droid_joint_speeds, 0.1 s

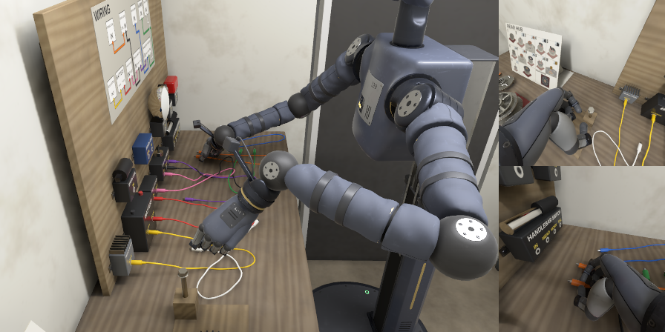R joints 32 34 -47 76 -1 -85 142, 606 -392 4, 51 -8 -86, -15 -99 0, 0, tips 18 35 106, 20 56 108, 6 43 64, -10 41 57, -22 41 52. L joints 30 75 -32 121 51 -68 100, 523 339 231, 26 -47 -85, -70 -70 17, 11, tips 18 -29 106, 18 -65 108, 6 -43 74, -10 -40 66, -21 -39 60. Torso joints 753. Base. Camera 466 983 781, -3 -86 -51, -100 3 1

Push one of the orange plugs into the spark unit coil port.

[0.04, 0.04, 0.05, 0.12, 0.04, -0.12, -0.09, 1.00, 0.000, 0.000, 0.000, 0.000, 0.000, 0.000, 0.000, 0.000, 0.000, -0.010, 0.004, 0.005, -0.003, 0.010, -0.009, 0.01, -0.01, 0.00, -0.01, 0.00, -0.01, -0.01, 0.89, 0.000, 0.000, 0.000, 0.000, 0.000, 0.000, 0.000, 0.000, 0.000, 0.000, 0.000, 0.000, 0.000, 0.000, 0.000, 0.000, 0.000, 0.000, 0.00]
